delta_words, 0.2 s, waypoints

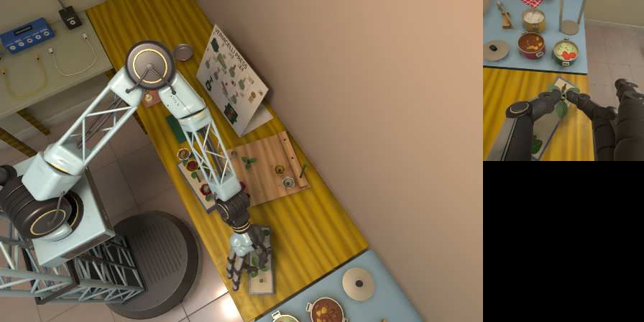R 5 1191 111, 27 76 -59, -87 -7 -49, 6, tips 0 -16 176, 30 101 174, 0 14 178, -30 98 175. Base. Camera 1401, -4 92 39, 100 4 0

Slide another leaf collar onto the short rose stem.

R down 12 near 3 tipaway 0 close 6t500512495i500500500m500483492r500500500 B500500500
